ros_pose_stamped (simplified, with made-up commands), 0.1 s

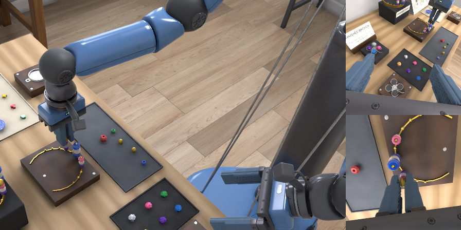R 649 -195 73, 0 0 -100, 97 23 0, 12. L 492 190 222, 57 -63 -53, -74 -67 0, 94. Base. Camera 858 444 861, -44 -54 -72, -84 53 12
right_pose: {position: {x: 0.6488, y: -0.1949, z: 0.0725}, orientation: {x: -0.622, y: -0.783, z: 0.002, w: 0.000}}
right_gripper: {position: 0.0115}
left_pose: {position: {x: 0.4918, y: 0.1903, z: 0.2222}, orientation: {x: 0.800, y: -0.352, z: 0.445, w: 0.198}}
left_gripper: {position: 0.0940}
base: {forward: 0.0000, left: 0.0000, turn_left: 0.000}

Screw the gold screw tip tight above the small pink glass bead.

right_pose: {position: {x: 0.6493, y: -0.1940, z: 0.0722}, orientation: {x: -0.788, y: -0.616, z: 0.002, w: 0.001}}
right_gripper: {position: 0.0070}
left_pose: {position: {x: 0.4920, y: 0.1902, z: 0.2222}, orientation: {x: 0.800, y: -0.352, z: 0.445, w: 0.198}}
base: {forward: -0.0001, left: -0.0001, turn_left: 0.000}
